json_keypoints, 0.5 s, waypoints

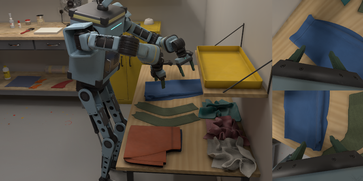R 402 -31 926, 3 31 -95, 71 -68 -20, 80. L 543 204 920, 36 1 -93, -65 -72 -26, 80. Base. Camera 842 -1662 1717, -31 84 -45, 94 33 -4
{"right": {"points": [399.2, -68.6, 1040.1, 367.0, 3.0, 936.4, 437.7, -64.9, 915.9]}, "left": {"points": [499.6, 202.7, 1032.2, 510.5, 168.6, 907.3, 575.1, 240.3, 933.4]}, "base": [0.0, 0.0, 0.000]}

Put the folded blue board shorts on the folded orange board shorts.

{"right": {"points": [463.5, -10.2, 1035.7, 411.6, 15.9, 919.3, 509.7, -3.5, 914.3]}, "left": {"points": [447.3, 229.3, 1030.1, 416.1, 207.0, 905.9, 507.2, 247.0, 916.1]}, "base": [0.0, 0.1, 0.000]}
